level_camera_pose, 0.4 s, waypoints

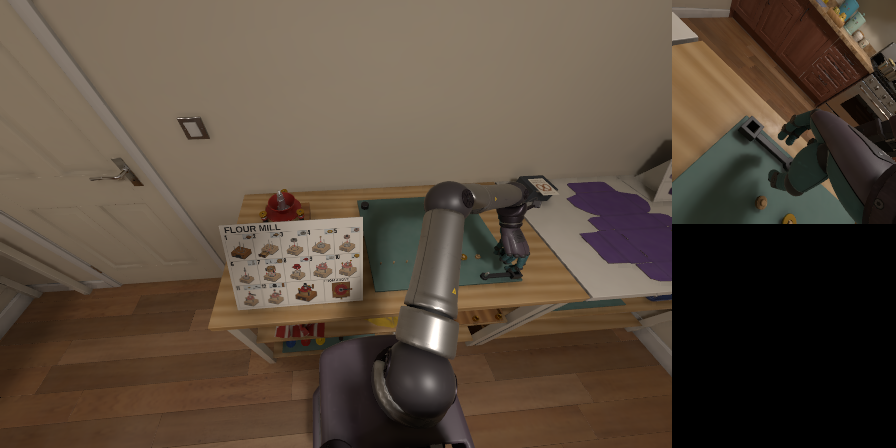R 587 678 415, -1 100 0, 25 0 -97, 46, tips 14 17 124, 24 77 125, 6 77 125, -10 40 66, -21 39 60. Base. Camera 759, 0 76 65, 100 0 0
R647669354499600500525500403046t500500500i500500500m500500500r500500500l500500500 B500500500

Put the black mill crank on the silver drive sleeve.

R662672348499600501508501400046
